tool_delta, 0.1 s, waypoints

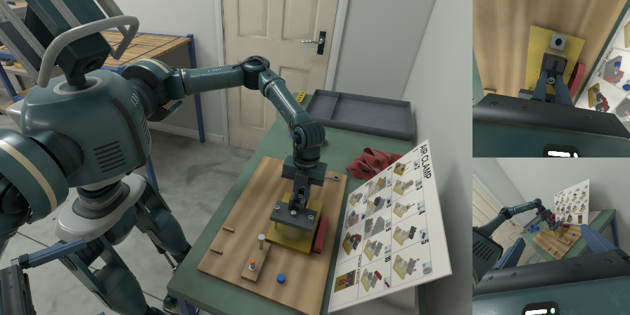R -235 393 231, 84 7 53, 49 30 -82, 110. L 171 589 598, 0 100 0, 92 -1 -40, 17. Base. Camera 1542, -2 60 80, 100 3 0

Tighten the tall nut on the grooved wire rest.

L500500500500500500483 B499500500
